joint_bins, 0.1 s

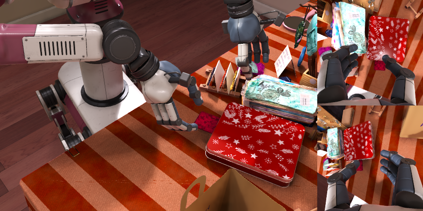R joints 110 36 81 109 79 46 -36, 613 -12 184, 37 51 -78, 48 -82 -31, 50, tips 0 -35 145, 23 33 146, 0 33 146, -23 33 147. L joints 132 43 61 120 83 78 17, 560 224 189, 33 19 -93, 52 -85 1, 59, tips 0 40 145, 23 -38 147, 0 -38 147, -23 -38 147. Torso joints 149. Camera 1020 -348 716, -61 38 -70, 52 85 0

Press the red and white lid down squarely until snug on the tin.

128 128 128 128 128 128 128 100 128 128 128 128 128 128 128 128 128 128 128 128 129 129 128 129 128 129 128 122 128 128 128 128 128 128 128 128 128 128 128 128 128
